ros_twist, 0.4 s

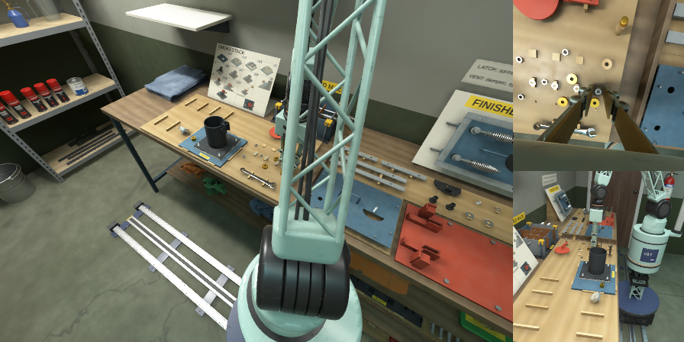R 249 -438 35, 0 0 -100, -100 0 0, 28. Base. Camera 24 144 678, 37 -56 -74, -83 -55 0

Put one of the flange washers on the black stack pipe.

twist: {linear: {x: 0.001, y: 0.000, z: 0.000}, angular: {x: 0.00, y: 0.00, z: 0.00}}
gripper: {position: 0.000}
cmd_vel: {linear: {x: 0.000, y: 0.000}, angular: {z: 0.000}}
